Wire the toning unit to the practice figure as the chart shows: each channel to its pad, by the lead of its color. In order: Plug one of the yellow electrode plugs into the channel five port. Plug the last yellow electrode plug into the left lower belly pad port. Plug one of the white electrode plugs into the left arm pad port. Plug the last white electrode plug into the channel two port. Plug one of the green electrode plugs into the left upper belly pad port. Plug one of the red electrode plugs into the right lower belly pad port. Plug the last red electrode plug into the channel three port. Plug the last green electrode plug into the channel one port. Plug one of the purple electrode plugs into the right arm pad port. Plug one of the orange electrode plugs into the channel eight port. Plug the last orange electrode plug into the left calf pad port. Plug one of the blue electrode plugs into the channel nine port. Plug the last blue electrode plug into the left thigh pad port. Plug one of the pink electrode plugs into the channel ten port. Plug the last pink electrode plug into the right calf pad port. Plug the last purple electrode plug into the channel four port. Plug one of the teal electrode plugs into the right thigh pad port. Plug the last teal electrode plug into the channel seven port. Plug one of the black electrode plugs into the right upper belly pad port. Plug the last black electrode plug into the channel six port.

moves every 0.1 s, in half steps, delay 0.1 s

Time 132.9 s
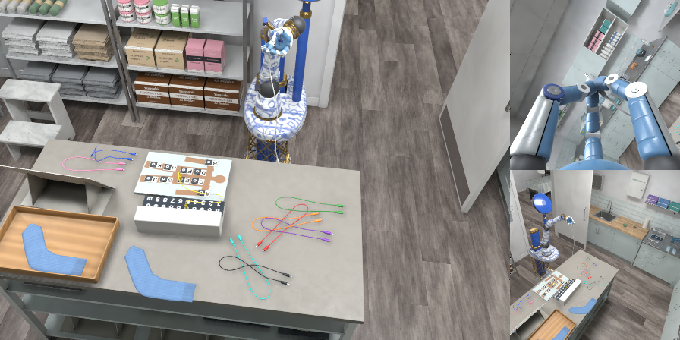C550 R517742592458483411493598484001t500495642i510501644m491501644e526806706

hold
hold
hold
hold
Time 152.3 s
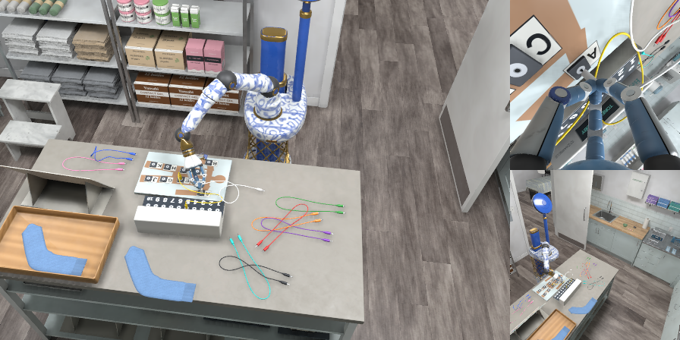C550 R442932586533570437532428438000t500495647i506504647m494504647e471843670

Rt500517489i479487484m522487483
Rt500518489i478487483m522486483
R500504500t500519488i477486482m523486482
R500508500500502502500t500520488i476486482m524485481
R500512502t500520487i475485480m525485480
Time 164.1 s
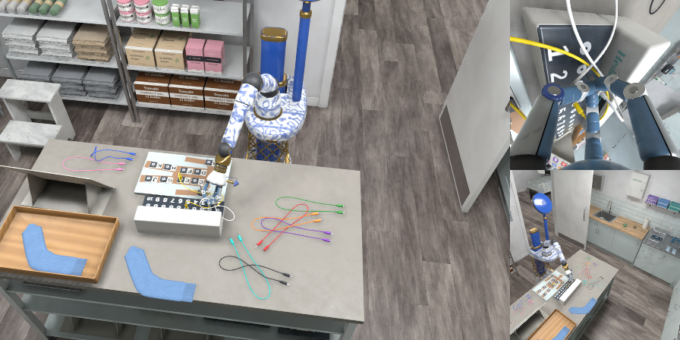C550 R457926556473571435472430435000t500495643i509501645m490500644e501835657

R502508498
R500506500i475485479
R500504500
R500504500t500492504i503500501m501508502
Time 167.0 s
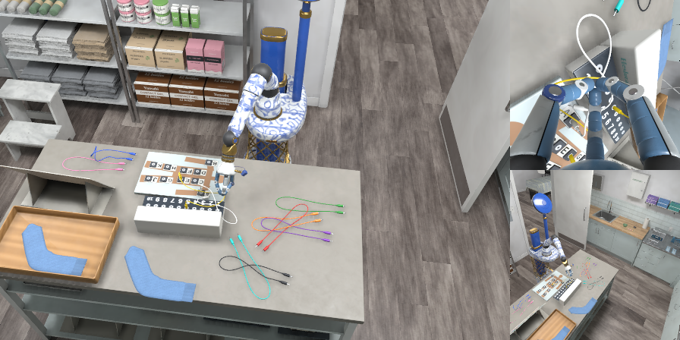C550 R473919568489582444416462461003t500490647i508505647m492505647e512826664

R526500520502536456500
R526498518502534456500
R525498516502534454500
R527500512504534453500
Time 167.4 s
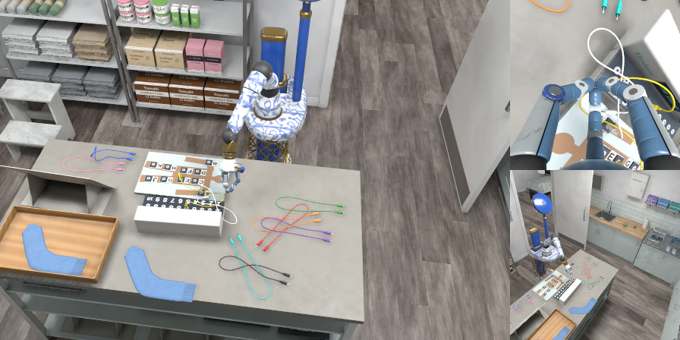C550 R479919572503584446401495487003t500490647i508505647m492505647e511824666

R529502506504532453500
R526506494506532455500
R521510484506532453500
R518518480508532453500
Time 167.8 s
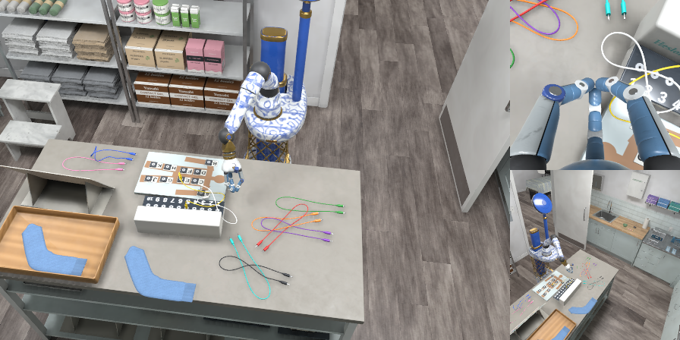C550 R485921571519582446406530513003t500490647i508505647m492505647e509827664

R515526483510532455500
R511532485510530455500
R509536487512530453500
R509538487512530453500
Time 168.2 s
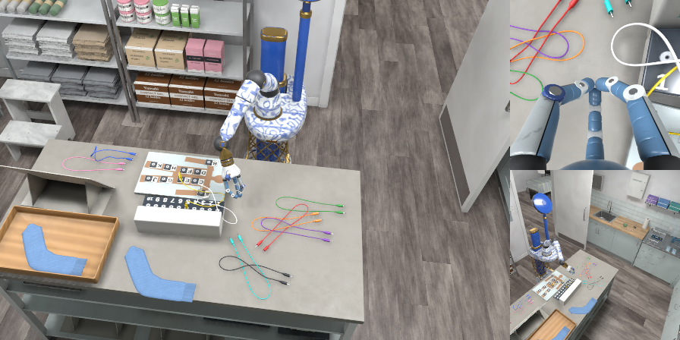C550 R488927568535578447428558538003t500490647i508505647m492505647e503834658

R509542485512528455500
R511550485511520465500
R513556485506512477500
R511550489503506490500
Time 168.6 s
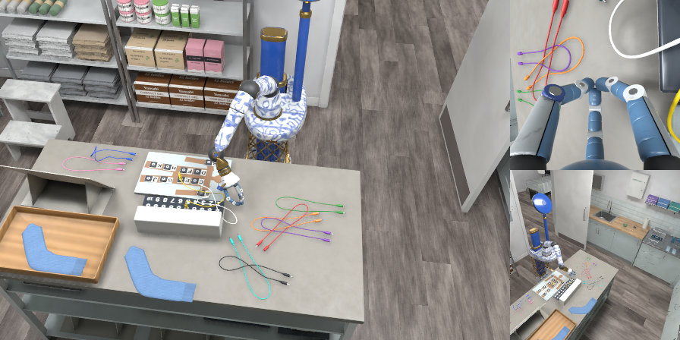C550 R491938564546571447452570553003t500490647i508505647m492505647e497845652

R507540493
R504526498
R500516500t500498500i501501500m498501500e503510494
Rt500493500i506504500m493504500
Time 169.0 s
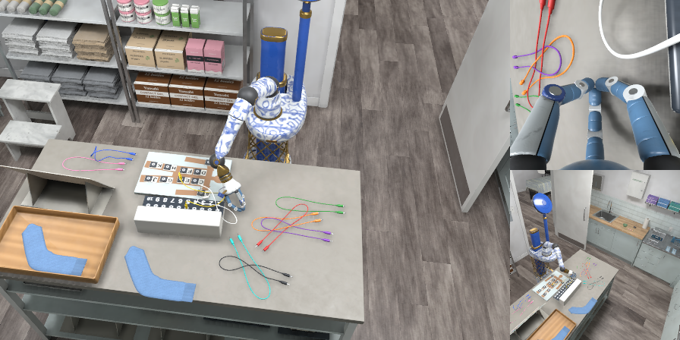C550 R492945563547571447453570554004t500490647i509505647m492505647e497849649

Rt500489500i509506500m490505500
Ri508505500
Ri506504500m494504500
Ri505503501m495504500
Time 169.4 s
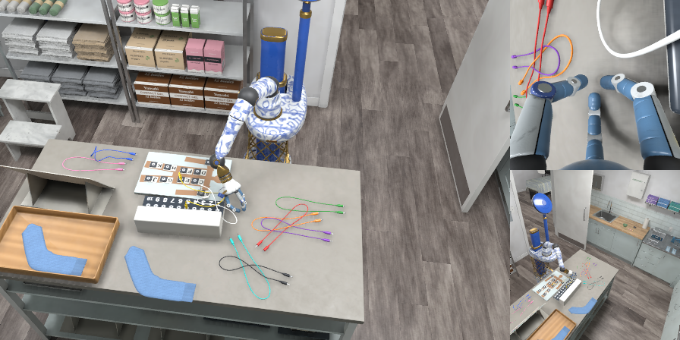C550 R492945563546571447453571553022t500479647i516509646m483509646e497849649

Ri505503501
R500500500
R500496500i504504501m497503501
R500494500
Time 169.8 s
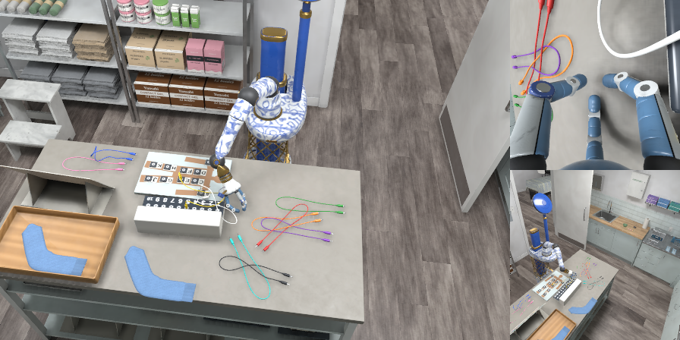C550 R492944563546571447453570554027t500479647i519510646m480511646e497849649

R500492500i502503501m500501501
R500486500i501501501m502499500
R500478500t500501500i500500501m502499500
R500464500t500503499i497498499m503498499
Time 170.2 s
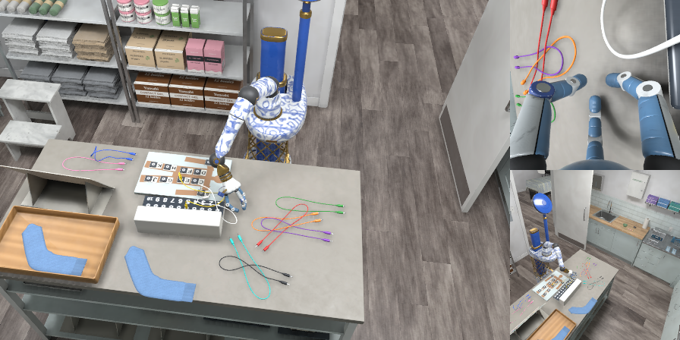C550 R492941563546571447453570554029t500479647i521513647m481511647e498847650

R500452500t500509496i489493494m510494495
R500464500t500515493i481488490m517490491
Rt500498501i501500501m499501501
R500498498t500492504i507504505
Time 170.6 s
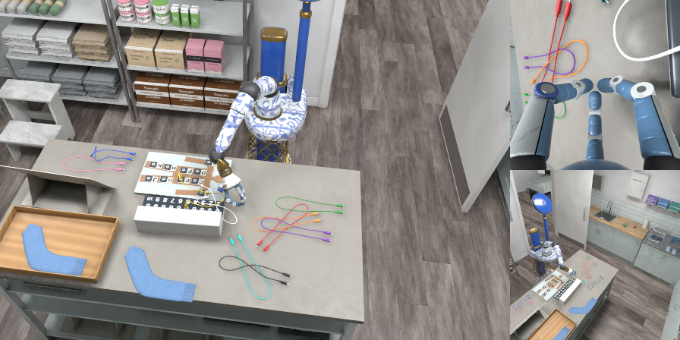C550 R492935564546571447453570554003t500490643i508505641m492505641e499843652

Ri509505505m491505505
R500498504
R500494526
R502486550498500500500
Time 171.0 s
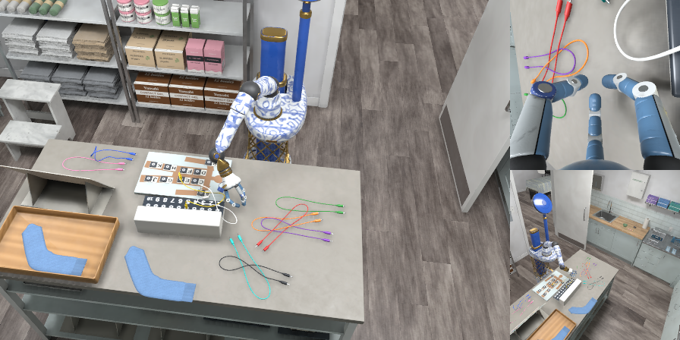C550 R492934566546571447453570554023t500480647i517510646m483510646e499841653

R505482556
R504484548
R502492528
R501498510
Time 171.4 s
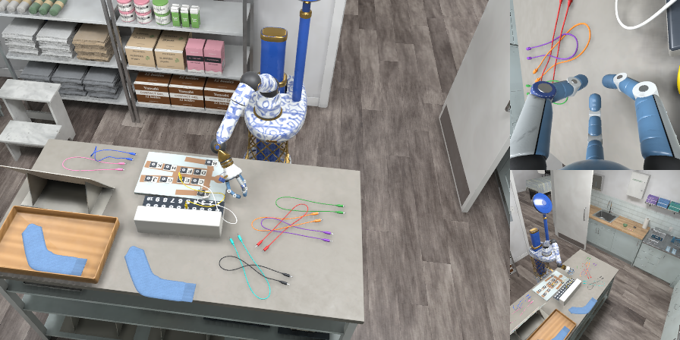C550 R493931576546570446453571553023t500480647i517510646m483510646e499834659

hold
hold
R500464500502502498500
R498426500502504498500
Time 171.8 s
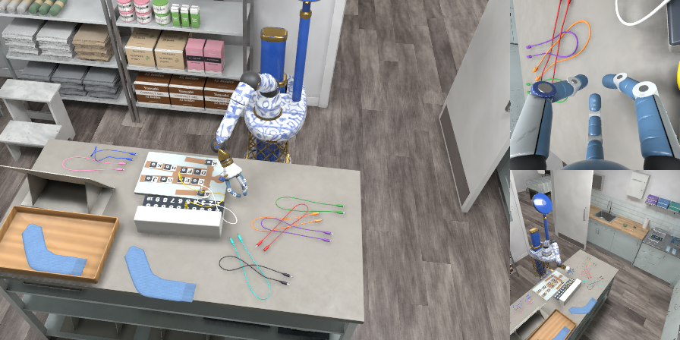C550 R493928576546570446454571554023t500480647i517510646m483510646e500833661

R490404501506506499500
R478400500512508501500
R448418502520516504500
R416442505527524508500
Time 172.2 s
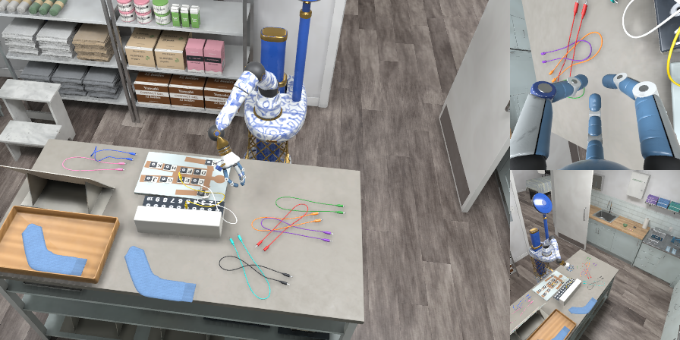C550 R486908577541576449458565564023t500480647i517510646m483510646e504826667

R400470504531528511500
R394492505535530515500
R398500507534530519500e494538458
R406502506528528522500e497538462
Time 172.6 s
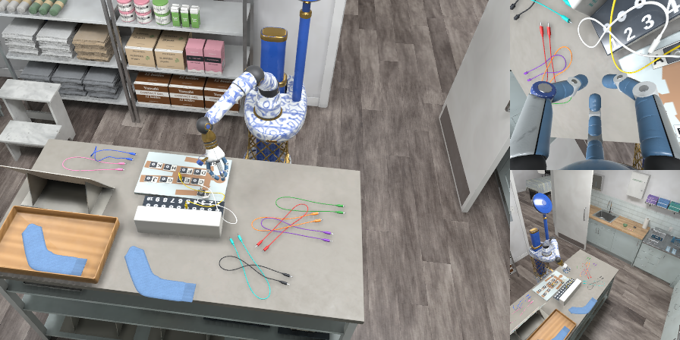C550 R463904579522590463470542585023t500480647i517510646m483510646e503831661

R426502504520522518500
R446504503513514515500
R470502503507508509500
hold
